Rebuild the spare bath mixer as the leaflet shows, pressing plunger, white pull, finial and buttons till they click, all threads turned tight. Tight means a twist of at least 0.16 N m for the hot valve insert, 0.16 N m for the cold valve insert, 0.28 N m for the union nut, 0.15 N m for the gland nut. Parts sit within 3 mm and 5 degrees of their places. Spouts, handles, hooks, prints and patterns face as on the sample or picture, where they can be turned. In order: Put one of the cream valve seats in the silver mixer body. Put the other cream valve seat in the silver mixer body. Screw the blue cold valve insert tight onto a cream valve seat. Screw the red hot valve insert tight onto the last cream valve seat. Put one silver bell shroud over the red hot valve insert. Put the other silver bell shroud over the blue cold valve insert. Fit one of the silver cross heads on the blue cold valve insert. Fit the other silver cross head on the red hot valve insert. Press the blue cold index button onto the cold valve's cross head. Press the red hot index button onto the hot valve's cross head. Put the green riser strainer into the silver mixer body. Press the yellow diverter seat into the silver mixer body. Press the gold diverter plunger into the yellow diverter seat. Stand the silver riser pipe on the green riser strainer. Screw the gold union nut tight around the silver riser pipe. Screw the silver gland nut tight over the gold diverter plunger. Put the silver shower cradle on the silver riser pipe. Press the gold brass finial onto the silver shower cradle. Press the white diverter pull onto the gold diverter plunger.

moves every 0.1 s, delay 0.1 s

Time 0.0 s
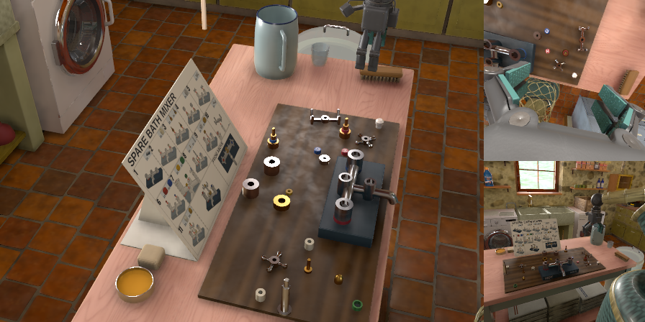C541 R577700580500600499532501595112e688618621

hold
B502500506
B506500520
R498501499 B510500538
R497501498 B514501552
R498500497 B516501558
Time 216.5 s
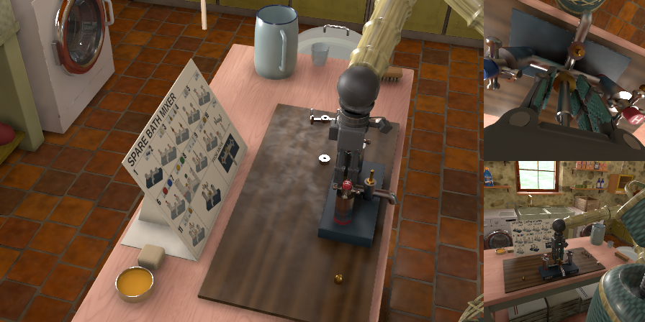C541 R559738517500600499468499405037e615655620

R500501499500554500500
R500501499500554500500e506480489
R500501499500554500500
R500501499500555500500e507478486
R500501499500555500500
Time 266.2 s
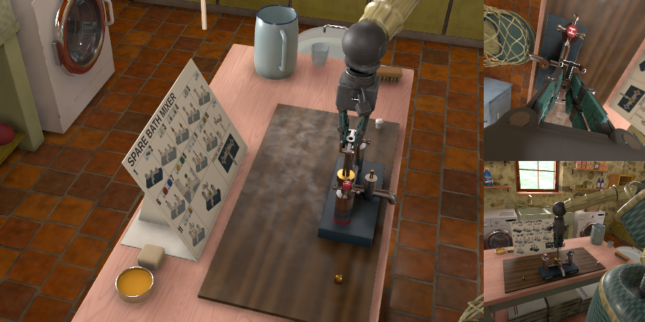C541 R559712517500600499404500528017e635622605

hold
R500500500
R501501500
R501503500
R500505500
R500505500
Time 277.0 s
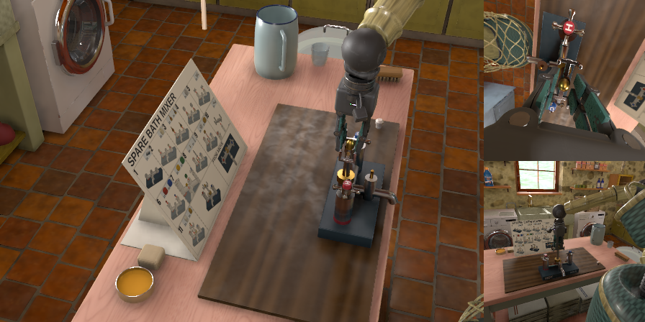C541 R559716517500600500406500535029e635621603

hold
hold
R500489500500501500500
R501479502500502500500e507497503
R507475512500505500500
R512478524500508500500
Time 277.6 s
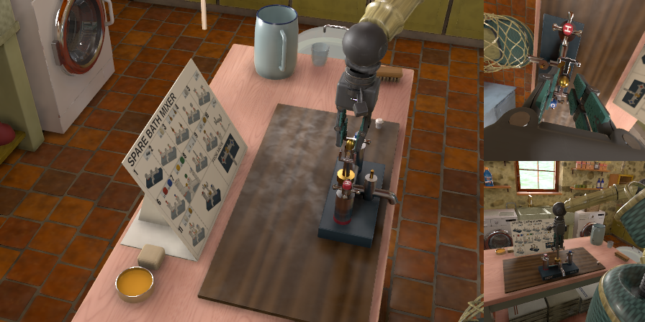C541 R559711517500600500407500536029e636620603

R518487537500511500500
R521498544500512500500e533504533
R522507546500512499500e532509535
R522512546500511499500e532510534
R522515546501511500500e532511532
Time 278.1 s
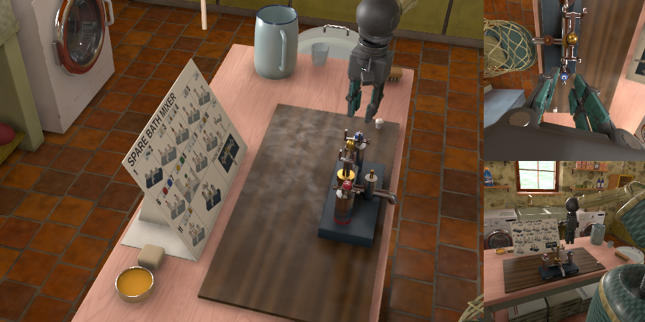C541 R568707537500600499415500553029e652621618

R522517545501512500511e531513531
R521520544501512499500e530516530
R521522543501512499500e529517529
R520524542501512500500
R520525541501511500500
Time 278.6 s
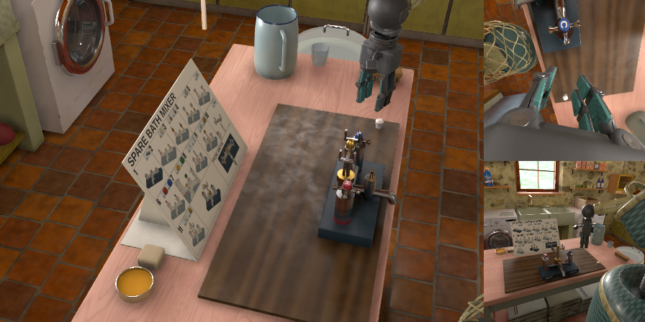C541 R580717561500600499429501570040e669629636

R519528540501511500500e527523526
R518531538501512499500e524525525
R517534535500512499500e521525522
R515537532501512500500e519527522
R512538525501511500500e511537525
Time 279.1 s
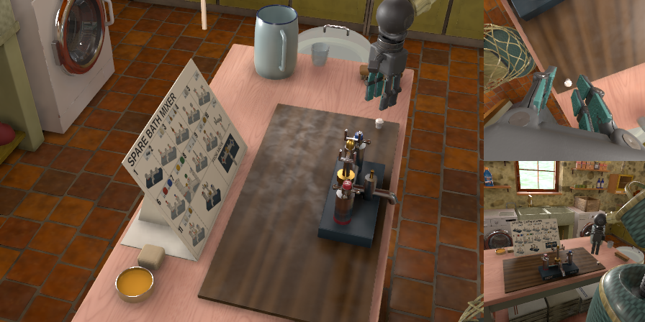C541 R589732582500600499446501584040e683642650

R508535518501509500500e504547527
R504528510501506500500e499544523
R503520504501504500500e498533516
R501510500e497517507
R500503499500501500500
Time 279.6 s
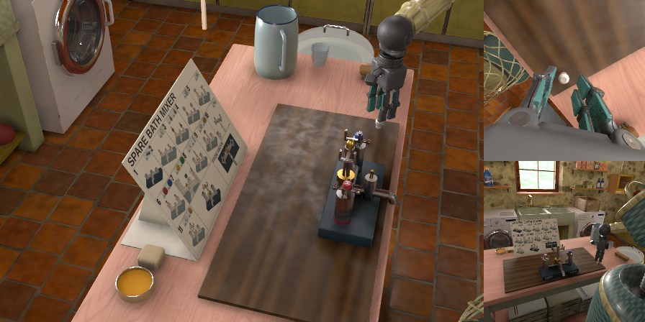C541 R594749591500600499458501591040e686663662

hold
hold
R500508499e497510504
R500516499e495521508
R500518500e495518506
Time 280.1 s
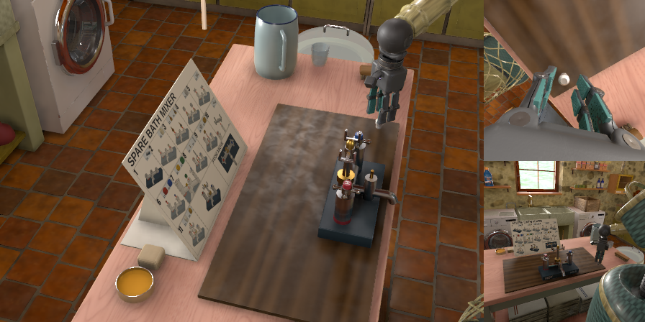C541 R594751590500600499459501591040e685666664

R501514500e496509502
R501507499e498502500
R500503498e499500500
Re499500500
R500500500
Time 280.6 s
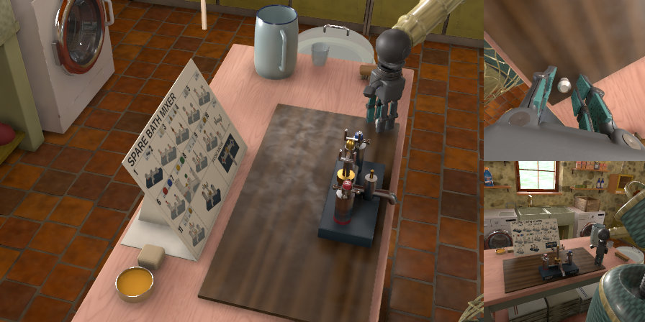C541 R594757590500600499459501591040e684671665

hold
R500499499501500500460
hold
R500500500
hold
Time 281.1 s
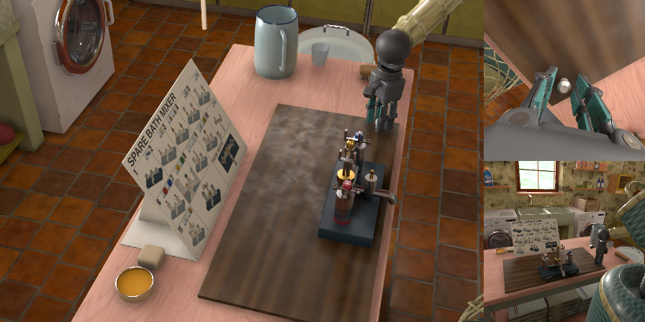C541 R594757590500600500459500591028e683670665

hold
R500500499
hold
hold
R500490498500502500500e502508503
R499478495500504500500e501512504
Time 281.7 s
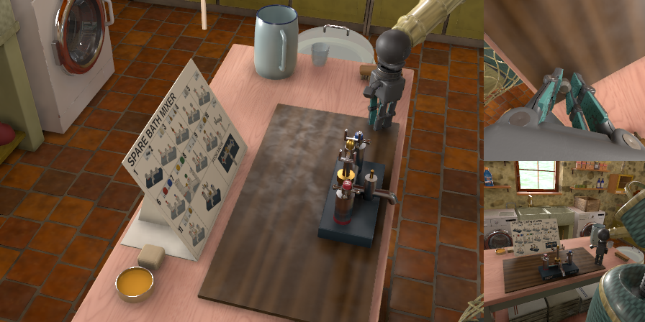C541 R594757590500600500460500592018e683670665

R497467489499506500500e497507502
R495461482499507500500e491490495
R493458473500509499500e484469486
R491457466500510499500e479457478
R490460461500509500500e477454474
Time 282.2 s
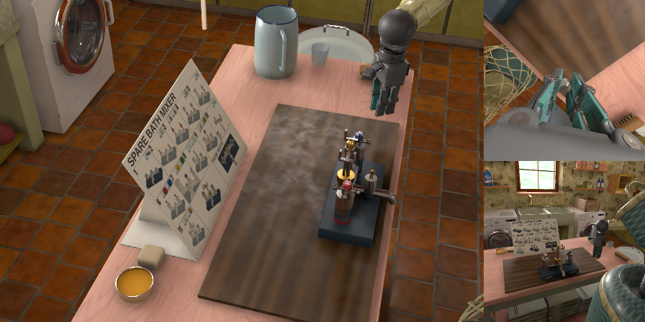C541 R591738581500600500472500596018e680667663

R489463459500509500500e477455472
R488465457499510500500e476456468
R488468456499510500500e477460467
R487470454500509500500e476461464
R487473452500509500500e476463462
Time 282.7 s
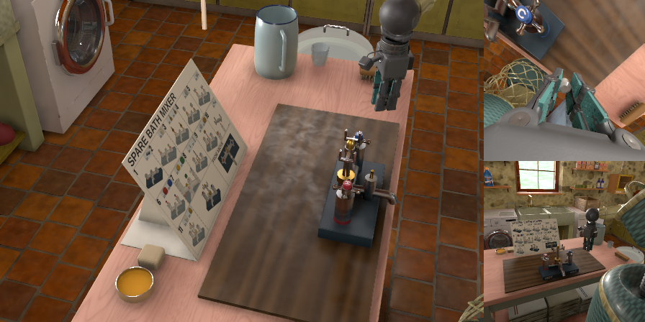C541 R585718559501600500490500599018e668643647

R486476450499510500500e476466461
R486479449499510501500e476468459
R486484449499509501500e476472458
R486489448499509500500e475475456
R486499448499510500500e472479455
